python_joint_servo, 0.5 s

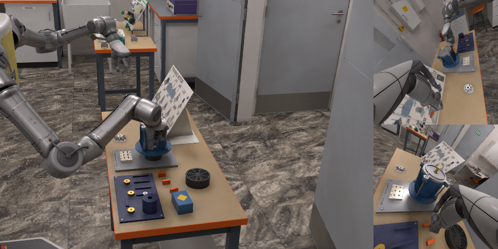R joints 32 29 -29 101 56 -74 -12, 636 -121 150, -5 5 -100, 54 84 2, 1, tips 18 38 122, 19 63 124, 7 48 70, -11 46 62. L joints 19 66 -6 123 83 -76 -11, 547 355 307, 0 0 -100, -62 78 0, 8, tips 17 -34 123, 18 -68 124, 7 -47 80, -11 -44 71. Torso joints 851. Base. Camera 413 -1609 963, 21 88 -43, 98 -22 4
right.servo_j([0.560, 0.514, -0.514, 1.765, 0.977, -1.294, -0.208])
right.gripper.move(0.001)
right.move_thumb(0.018, 0.038, 0.122)
right.move_index(0.019, 0.063, 0.124)
right.move_middle(0.007, 0.048, 0.070)
right.move_ring(-0.011, 0.046, 0.062)
left.servo_j([0.327, 1.144, -0.113, 2.139, 1.454, -1.321, -0.184])
left.gripper.move(0.008)
left.move_thumb(0.017, -0.034, 0.123)
left.move_index(0.018, -0.068, 0.124)
left.move_middle(0.007, -0.047, 0.080)
left.move_ring(-0.011, -0.044, 0.071)
torso.move(0.851)
base.move(0.000, 0.000, 0.000)

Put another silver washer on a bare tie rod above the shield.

right.servo_j([0.781, 0.429, -0.538, 1.662, 1.011, -1.372, -0.137])
right.gripper.move(0.000)
right.move_thumb(0.018, 0.044, 0.121)
right.move_index(0.020, 0.058, 0.122)
left.servo_j([0.326, 1.145, -0.111, 2.141, 1.454, -1.320, -0.184])
left.gripper.move(0.007)
left.move_thumb(0.016, -0.034, 0.123)
left.move_index(0.018, -0.068, 0.123)
